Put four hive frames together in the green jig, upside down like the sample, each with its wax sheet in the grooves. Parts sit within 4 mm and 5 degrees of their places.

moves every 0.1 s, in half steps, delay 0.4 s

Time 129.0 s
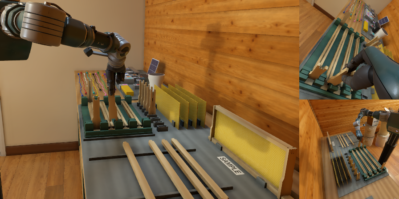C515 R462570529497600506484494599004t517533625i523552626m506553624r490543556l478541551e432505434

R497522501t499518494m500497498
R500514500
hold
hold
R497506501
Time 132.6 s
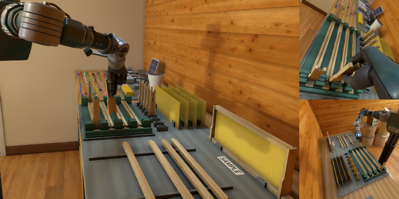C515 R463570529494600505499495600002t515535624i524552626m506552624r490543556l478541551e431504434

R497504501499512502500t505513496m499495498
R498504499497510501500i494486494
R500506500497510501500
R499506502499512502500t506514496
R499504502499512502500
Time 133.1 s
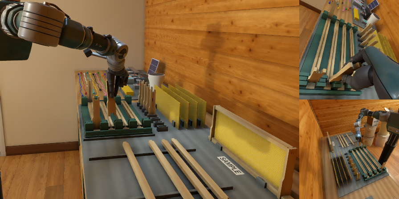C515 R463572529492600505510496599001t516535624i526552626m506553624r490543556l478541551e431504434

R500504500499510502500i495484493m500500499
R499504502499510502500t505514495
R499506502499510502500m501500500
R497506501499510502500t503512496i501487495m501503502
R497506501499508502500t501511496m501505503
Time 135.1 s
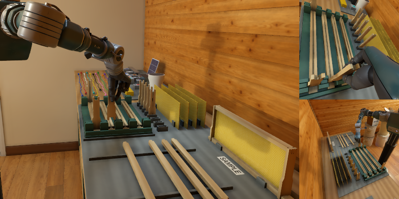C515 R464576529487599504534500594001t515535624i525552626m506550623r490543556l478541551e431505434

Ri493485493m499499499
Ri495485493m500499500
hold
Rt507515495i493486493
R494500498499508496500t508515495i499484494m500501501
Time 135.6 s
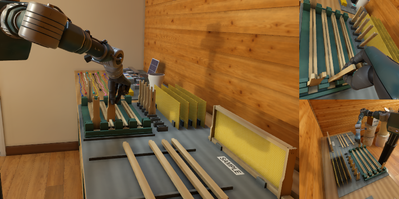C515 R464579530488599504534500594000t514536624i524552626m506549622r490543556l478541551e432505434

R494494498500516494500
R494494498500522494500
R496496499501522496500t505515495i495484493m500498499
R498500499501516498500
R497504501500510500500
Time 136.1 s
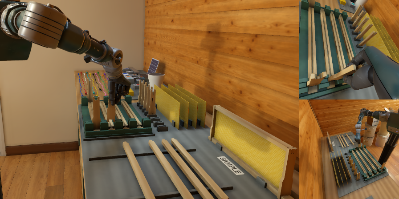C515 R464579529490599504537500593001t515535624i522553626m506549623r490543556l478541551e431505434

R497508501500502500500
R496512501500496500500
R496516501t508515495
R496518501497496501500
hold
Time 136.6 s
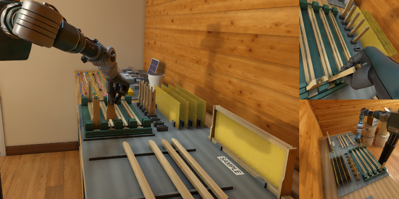C515 R464579529492599506550499587000t515536624i528550626m506547622r490543556l478541551e429504433

hold
hold
R497502503497498497500
R496494505496498494500
R498494506496498494500
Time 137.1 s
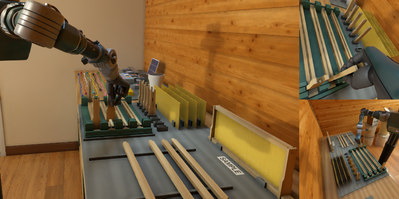C515 R464581529492599506547499588000t514537624i528550625m506547622r490543556l478541551e430505433

Ri491485493
R499500502
R497502501
R497506501
R496508501
R496512501
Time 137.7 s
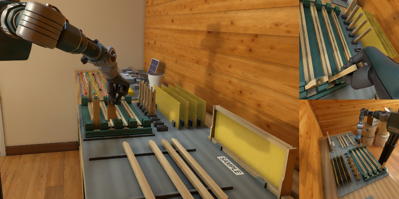C515 R465580530494600503546500589000t514537624i528550626m506547622r490543556l478541551e430505433

R496514499
hold
R497512497
hold
hold
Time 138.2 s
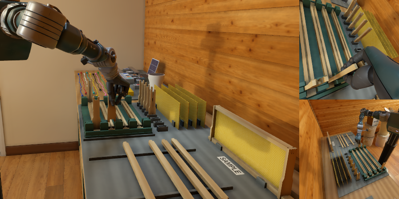C515 R465581530495600504546499589000t514537624i528550626m506547622r490543556l478541551e431505434

R498506493504514501500t505507498i495492497
R497502489508526501500t501500500i500499500
R497504491506522500500t500499500i500501500m500501500
R494506498t501498500i500501500m500502500
R496508501t501498500i500503501m500503500
R497508503500500500500t501498500i501504500m500504500
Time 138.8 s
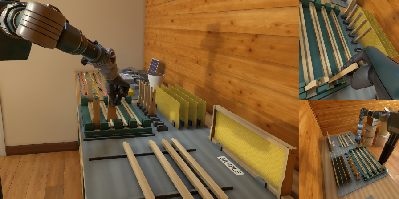C515 R465581530495600505549498587000t514537624i528550626m506547622r490543556l478541551e430505433

R497504501t502492500i499513499m500511502r500500503l500499503
Rt502487500i497516496m500515502r500499504
Rt501489500i497515498m500513502r500498507l501498506
Rt500497500i497508499l501499503
Rt500503500i498501501m500503501r500500504
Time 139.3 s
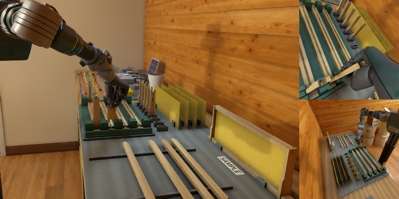C515 R465582529495600509557496582002t513534624i528553626m506550622r490543556l478541551e429504432

Rt500505500i499498501r500500502l500500502
Rr500500502
hold
Rr500500502l500500502
Rr500499501
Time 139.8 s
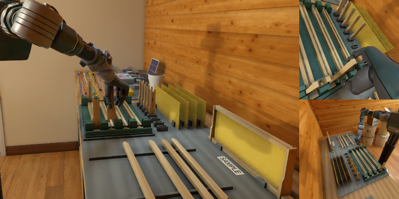C515 R465582529495599509557496582028t515524624i524568624m506566625r490541563l479539556e429504432

hold
hold
R492502512498502499500t500495500i500505500m500506500
R490506526497504497500t500491500i500509500m500509500
R485512548493508496500
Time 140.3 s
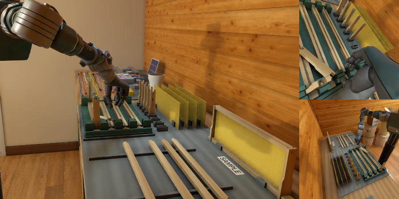C515 R465582529495599509557496582024t515527624i524566625m506566625r490541566l478539559e429504432

R478516569492512493500e570528552
R468520586490516491500
R461524590487520489500
R446530577487522489500
R434530555489520490500
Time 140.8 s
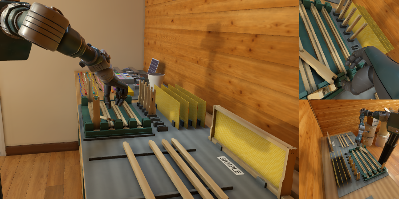C515 R463584533496600506560497580039t515520624i524574625m506574625r490540566l478539559e434507436

R428528529489518490500e541560589
R431526512490516493500
R449520502493512496500
R467514498494506498500
R482506498496502499500
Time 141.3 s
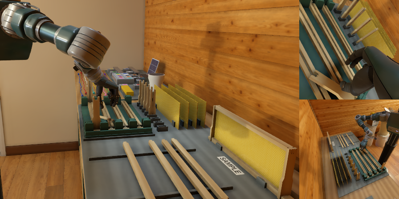C515 R452591553505600495572500569042t515518624i524575625m506575625r490540566l478539559e456522461

hold
hold
hold
R500506500499500497500
R501514498
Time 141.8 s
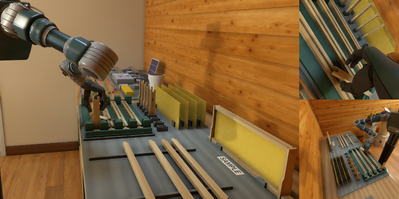C515 R441595554508599488578501563042t515518624i524575625m506575625r490540566l478539559e459532473

R501520496499500497500
R501524496499498497500
R501524496
R501520498
R498516499
R498512499
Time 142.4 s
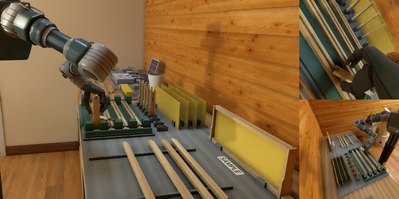C515 R441598553509599488578501563042t515518624i524575625m506575625r490540566l478539559e459533473

R498506499
hold
hold
hold
Rt500505500i500494500m500495500
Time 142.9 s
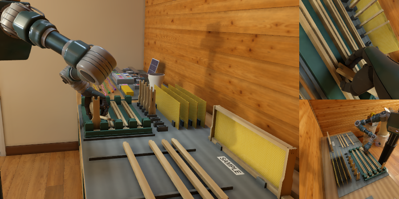C515 R442603552510599487577500563042t515518624i524575625m506575625r490540566l478539559e457535473

Rt500511500i500489500m500489500
R497500501t500505500i499498500m500498500l501500500
Rt502518496i499492498m500492497r500501498l501500498
Rt500501500i500496500m500497500r499500500l501500500
Rt500501501i500496500r500500501l500500501
Rt499495501i500502500m500502501
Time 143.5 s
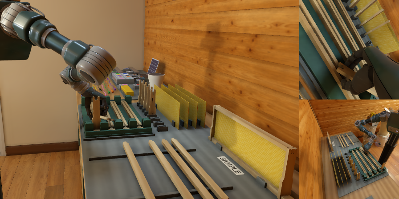C515 R442603552510599487577500563028t515525624i524568626m506568625r490540566l478539559e457535472

Rt501516495i499493497m500493497r500500499l500500499
Rt503531487i498485495m499486494r500500497l500500497
Rt504533485i498483494m499484493l501500497
Rt503521490i498487496m499489495r500500497l501500497
Rt501514494i499490497m500491496r500500497
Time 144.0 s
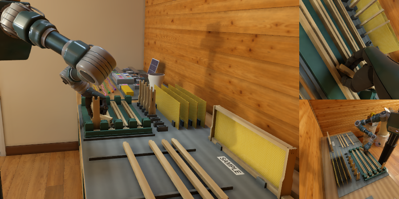C515 R442604552510599487577500563021t515529624i523565625m506565625r490540566l479539560e457535472

Rt501509497i499493498m500494498l500500498
Rt500503499i500496499m501497499r500500497l500500498
Rt499500501i500498500m500499500l500500498
Rt499497501i500499500m501500500r500501497l500501498
Rt499496501i500501500m500501500l500501498
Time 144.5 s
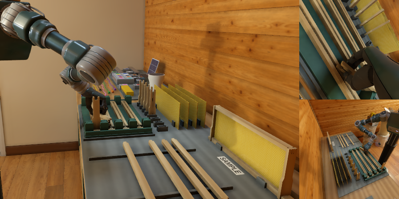C515 R442604552510599487577500563004t516541621i523560624m505560623r490540562l479539555e457535472

Rt499498501i500499500m500500501
Rr499502500l500501500
Rt500497501i500502501m500502501r499501502l500500502
R497496501t500494501i501504501m500503501r500499505l500499505
R497490501t500494501r500499504l500499504
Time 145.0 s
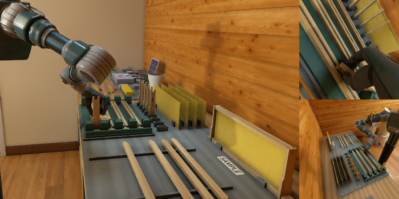C515 R442604552510599487577500563009t515536622i523561624m506561624r490541558l479540552e457535472

R499482502
R501478503r500500502l500500502
R501478503r500500502e506484500
R500480500r500500502
R500486500r500500502l501500501
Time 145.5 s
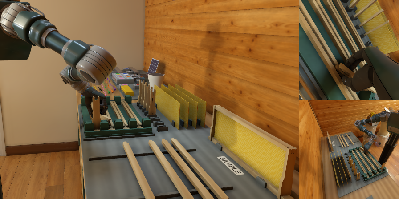C515 R442602552510599487577500563018t515531624i524564625m506564625r490540562l478540556e457535472

Rr500500502l501500501
R497498501
Rl500499501
hold
R497498503499500497500t500495500i500505500m500506500
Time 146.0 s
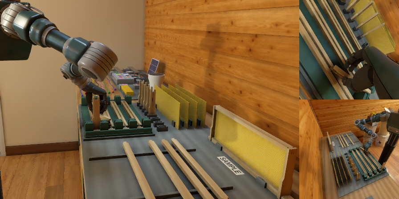C515 R443598553510599487577500563019t515530624i524564625m506564625r490540565l478540558e459532472

R494498506496502494500
R489498509490502493500
R485496514485502489500
R482496517483502486500
R480496517481502486500
R484498512485502489500
R489502507490502493500
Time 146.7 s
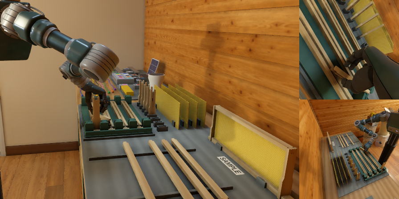C515 R442597553513598484578500563029t515525624i524569625m506569625r490540566l478539560e460534477

R494506504
hold
R497500501
hold
hold
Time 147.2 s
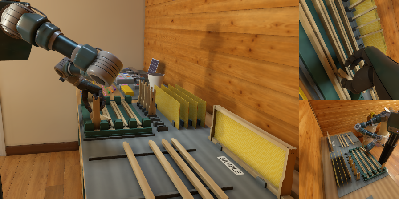C515 R439597556523593470579500561029t515525624i524569625m506570625r490540566l478539560e461540492

R499504497
R501512496
R502518492
R503520490e499494489
R502518492e499494491
R501512496
